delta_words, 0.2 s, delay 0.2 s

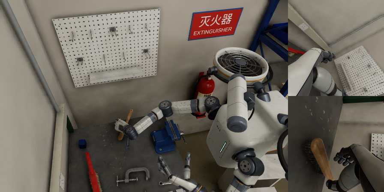R -138 1114 793, 18 67 72, -97 0 25, 52, tips 15 13 125, 20 80 126, 4 81 126, -13 81 122, -28 83 109. L 126 760 383, -12 -17 98, 99 -3 11, 96, tips 15 12 123, 21 -106 124, 4 -106 125, -13 -107 122, -28 -104 102. Camera 1168, 0 72 69, 100 0 0

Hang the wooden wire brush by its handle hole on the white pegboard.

R right 2 down 8 near 3 tipaway 0 close 1t500500500i500500500m500500500r500500500l500500500 L right 0
